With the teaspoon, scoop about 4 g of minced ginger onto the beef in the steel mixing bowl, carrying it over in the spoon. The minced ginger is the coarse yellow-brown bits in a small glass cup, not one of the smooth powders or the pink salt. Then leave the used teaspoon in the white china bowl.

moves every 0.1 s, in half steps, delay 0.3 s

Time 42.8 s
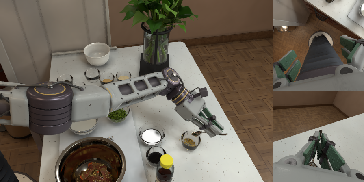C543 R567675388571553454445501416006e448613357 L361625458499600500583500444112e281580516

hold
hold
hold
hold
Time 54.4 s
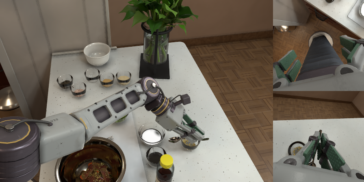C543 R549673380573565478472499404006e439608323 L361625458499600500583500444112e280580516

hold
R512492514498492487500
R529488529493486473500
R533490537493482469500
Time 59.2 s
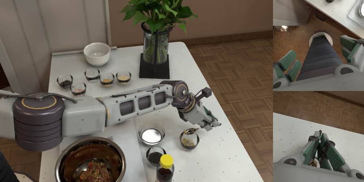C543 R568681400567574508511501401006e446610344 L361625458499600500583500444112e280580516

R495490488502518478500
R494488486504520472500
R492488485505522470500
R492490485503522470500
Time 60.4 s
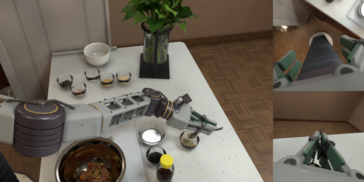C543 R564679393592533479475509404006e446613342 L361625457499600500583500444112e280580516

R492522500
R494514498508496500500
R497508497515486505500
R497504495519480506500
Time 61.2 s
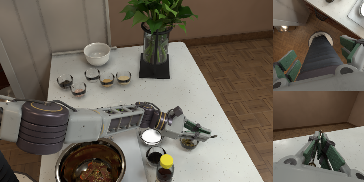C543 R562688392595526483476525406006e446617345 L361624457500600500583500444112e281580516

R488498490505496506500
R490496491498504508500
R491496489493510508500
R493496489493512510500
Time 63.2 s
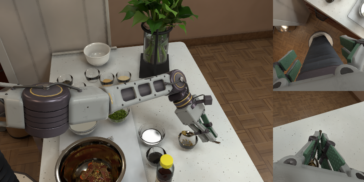C543 R563681386558573464448500415006e448610353 L361625458499600500583500444112e280580516

hold
hold
R496492499
R496492499
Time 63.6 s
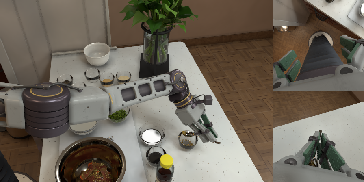C543 R563681386558573464448500415006e448610353 L361625457499600500583500444112e281580516

hold
hold
R475484493499496498500
R455476489499492496500
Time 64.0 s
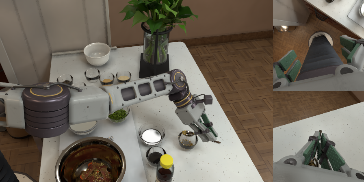C543 R563681386558573464448500415006e448610353 L361625458499600500583500444112e280580516

R448472484500490494500
R444470483499490496500
R438468484497488495500
R432466484498486493500
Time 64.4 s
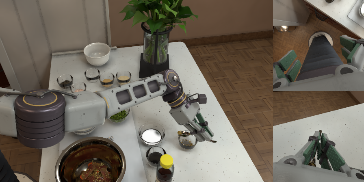C543 R557678385561571466451501413006e447609345 L361625458499600500583500444112e281580516

R429466481498486493500
R421462478496486493500
R415458479497484491500
R409456477497484491500
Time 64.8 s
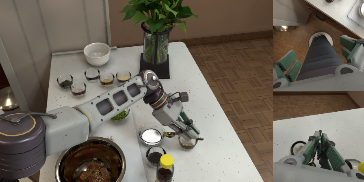C543 R544672382568568471460502408006e441607327 L361625457499600500583500444112e280580516

R406456474497482491500e439506423
R405456476497482491500e434510426
R407462474497484491500e434506434
R410470473497486489500e430504439
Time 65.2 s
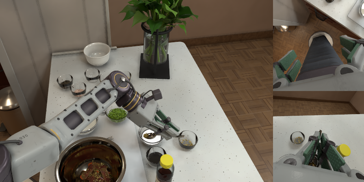C543 R525664377575562479472501404006e430607309 L361625457499600500583500444112e281580516

R414484468495488482500
R420500461495494474500
R425516457497498470500
R429520458497498468500e450492471 Le504504499
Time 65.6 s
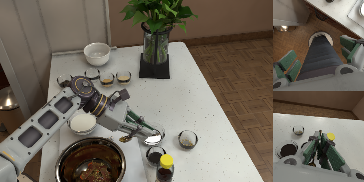C543 R506657372582555486483501401006e414609293 L361624457499600500583500444112e281580516

R434518462497500468500e462496480 Le504504499
R441512468496500465500e480494490 Le504504499
R447502476496500463500e496494499 Le501494498
R453492482496500463500e513494506
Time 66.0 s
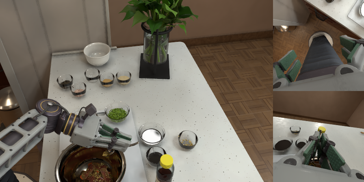C543 R490661363593535487486501401006e400607284 L361625457499600500583500444112e281580516

R458484487496502465500e531486514
R459476492496502465500e544482521
R456470493496502463500e542490521
R454468494496502463500e535502517
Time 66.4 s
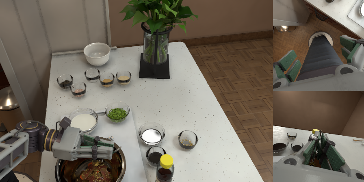C543 R479661358599508487486501401006e397605283 L361624457499600500583500444112e281579516

R457468496497500468500e526508516
R474480496498500480500
R497496497499502498500
R523512501501502517500
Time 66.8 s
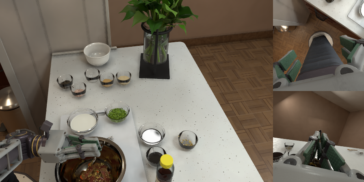C543 R470656357598483487487501401006e404603287 L361625458499600500583500444112e281580516

R540522506503500530500
R546520507504500537500
R545510511506502537500
R546490522506504535500e485512493
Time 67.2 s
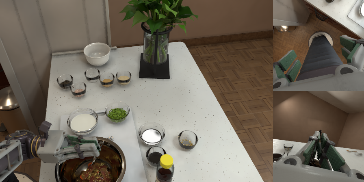C543 R472657357598486486486501401006e405603287 L361624457499600500583500444112e281580516

R553474533505504531500e502520499
R562466544505502526500e525522514
R571466550504502522500e548520529
R577480550504504522500e561522539
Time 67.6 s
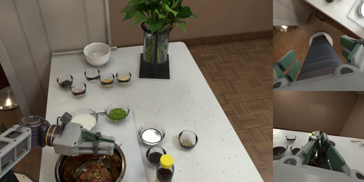C543 R483658361598512483483502401006e401603285 L361625457499600500583500444112e281580516

R583492544504504522500e564512544
R587514530503504524500e561508547
R590528521503502524500e553506545
R592538515505504525500
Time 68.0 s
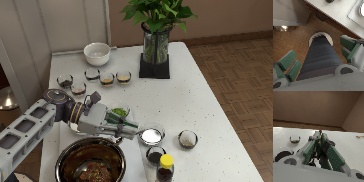C543 R500653371594530481479502402006e410608290 L361625458500600500583500444112e281580516

R590542514505504525500
R589544516505504525500
R587544516503504524500
R583544515503504524500
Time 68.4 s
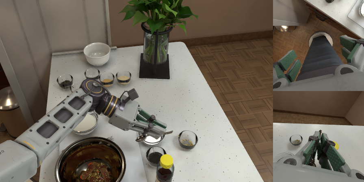C543 R520661375586547479476501403006e422609300 L361624457500600500583500444112e280579516

R576540512504502522500
R544522505
R513504500501500502500
hold
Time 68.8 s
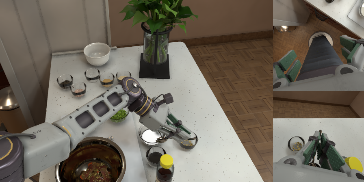C543 R540671379575562478472500404006e434608314 L361625458500600500583500444112e280579516

hold
hold
hold
R498500499
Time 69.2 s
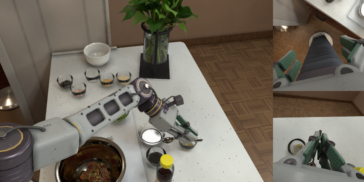C543 R544673379573565479472500404006e437608319 L361624457500600500583500444112e280579516

R499500498
R499498498
hold
hold
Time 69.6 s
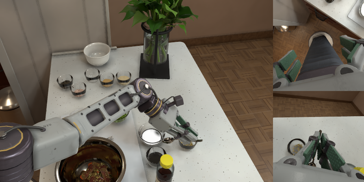C543 R544673379573565479472500404006e437608319 L361625458499600500583500444112e280579516

R496496499
hold
hold
hold
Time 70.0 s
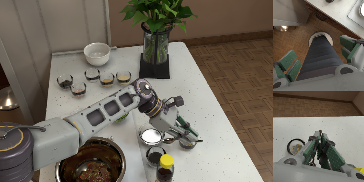C543 R544674379573565479472500404006e437608319 L361625457499600500583500444112e280579516

hold
hold
hold
hold
